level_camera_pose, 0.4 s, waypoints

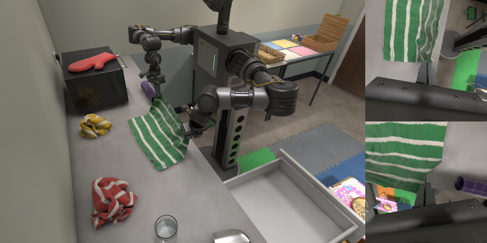R -145 680 1108, 8 98 -18, -71 19 67, 2. L 36 680 737, -17 91 39, 91 -1 42, 2. Camera 1739, 0 63 78, 100 0 0
R464670527508598482429519567002 L509670434483591539591499542002

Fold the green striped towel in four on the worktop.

R456672523507598483432517571000 L505672432484591538591499541000
